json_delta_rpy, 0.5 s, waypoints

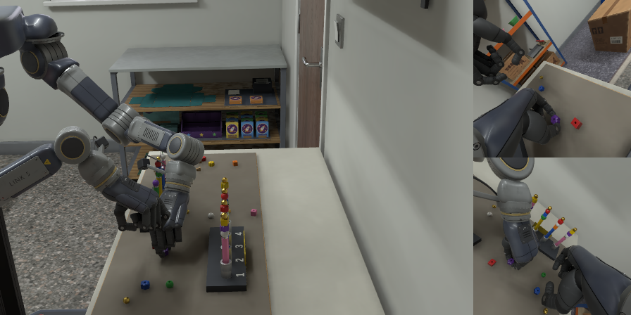R 423 -318 890, 0 0 -100, 100 1 0, 14, tips 17 26 106, 17 68 108, 7 44 74, -10 40 66, -21 39 59. L 448 -225 789, 0 0 -100, 34 94 0, 4, tips 15 -34 124, 15 -62 126, 6 -44 70, -10 -40 62, -21 -39 56. Base. Camera 630 -1271 1462, -1 92 -39, 100 0 -3

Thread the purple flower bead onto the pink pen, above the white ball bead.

{"right": {"position": {"x": -0.2, "y": 0.1, "z": 0.2}, "thumb": {"thumb_x": 0.0, "thumb_y": 0.1, "thumb_z": 0.0}, "middle": {"middle_x": 0.0, "middle_y": 0.1, "middle_z": -0.4}, "ring": {"ring_x": -0.1, "ring_y": -0.1, "ring_z": 0.0}, "little": {"little_x": 0.2, "little_y": 0.0, "little_z": 0.0}}, "left": {"position": {"x": -5.3, "y": 50.9, "z": 71.2}, "rotation": {"roll": 0.1, "pitch": -0.1, "yaw": 9.0}, "grip": 0.00, "thumb": {"thumb_x": 0.8, "thumb_y": -7.3, "thumb_z": -2.2}, "index": {"index_x": 0.9, "index_y": 7.7, "index_z": -2.1}, "middle": {"middle_x": 0.1, "middle_y": -0.1, "middle_z": -4.7}, "ring": {"ring_x": 0.0, "ring_y": 0.0, "ring_z": -3.0}, "little": {"little_x": -0.3, "little_y": -0.9, "little_z": -3.4}}, "base": {"forward": -0.1, "left": 0.1, "turn_left": 0.0}}
